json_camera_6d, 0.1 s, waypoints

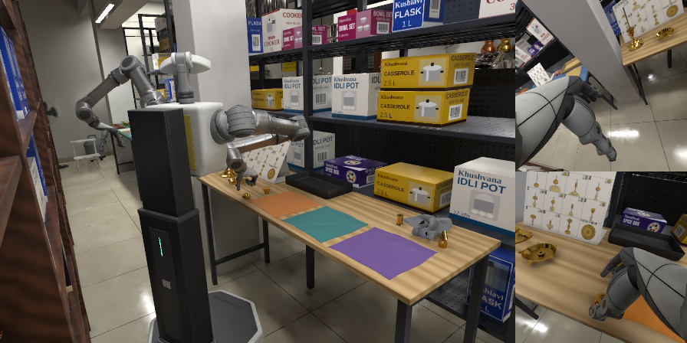R -63 73 1662, -19 77 60, 84 -19 51, 42, tips 12 10 134, 16 91 135, 7 47 81, -11 43 71. L -792 -132 1780, 6 96 28, -55 26 -79, 104, tips 9 10 133, 25 -112 135, 7 -113 135, -11 -113 131. Base. Camera 597, -6 -96 -28
{"right": {"position": [-0.063, 0.073, 1.662], "rotation": [-0.511, -0.604, 0.611, 0.838, -0.192, 0.511], "gripper": 0.042, "thumb": [0.012, 0.010, 0.134], "index": [0.016, 0.091, 0.135], "middle": [0.007, 0.047, 0.081], "ring": [-0.011, 0.043, 0.071]}, "left": {"position": [-0.792, -0.132, 1.780], "rotation": [0.835, 0.108, -0.540, -0.548, 0.261, -0.795], "gripper": 0.104, "thumb": [0.009, 0.010, 0.133], "index": [0.025, -0.112, 0.135], "middle": [0.007, -0.113, 0.135], "ring": [-0.011, -0.113, 0.131]}, "base": [0.000, 0.000, 0.000]}

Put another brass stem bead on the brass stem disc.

{"right": {"position": [-0.060, 0.095, 1.648], "rotation": [-0.504, -0.592, 0.629, 0.847, -0.194, 0.496], "gripper": 0.042, "thumb": [0.012, 0.010, 0.134], "index": [0.016, 0.091, 0.135], "middle": [0.007, 0.048, 0.079], "ring": [-0.011, 0.043, 0.072]}, "left": {"position": [-0.793, -0.132, 1.781], "rotation": [0.835, 0.107, -0.540, -0.548, 0.263, -0.794], "gripper": 0.104, "thumb": [0.009, 0.010, 0.133], "index": [0.025, -0.112, 0.135], "middle": [0.007, -0.113, 0.135], "ring": [-0.011, -0.113, 0.131]}, "base": [0.000, 0.000, 0.000]}
